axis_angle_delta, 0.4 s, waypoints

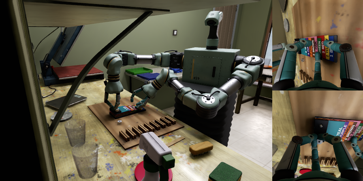R 526 -318 64, 1 0 -100, -71 70 -1, 4, tips 0 -9 145, 7 4 144, -11 -6 143. L 386 -286 48, 43 -57 -70, -89 -11 -45, 39, tips 0 27 147, 23 -13 146, -25 -14 147. Base. Camera 1116 298 445, -74 -59 -32, -62 78 -1

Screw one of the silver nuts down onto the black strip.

right position: 0.0 -0.1 -0.1; rotation: 0.63 0.77 0.09 0.1; gripper: 0.2; thumb: 0.0 -0.1 0.0; index: 0.0 -0.1 0.1; middle: 0.3 1.1 0.2
left position: 0.1 0.0 -1.0; rotation: 0.68 0.72 -0.10 0.6; gripper: 5.1; thumb: 0.0 0.8 0.2; index: 0.0 0.0 0.0; middle: -1.2 0.3 0.2
base: 0.0 0.0 0.0
